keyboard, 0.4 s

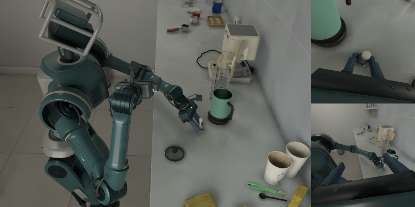R -41 572 847, 21 31 93, 97 -17 -16, 110. L 218 965 1054, 59 77 -22, -37 2 -93, 37. Base. Camera 986, 1 62 79, 100 -1 0

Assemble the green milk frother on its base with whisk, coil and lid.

L> z12
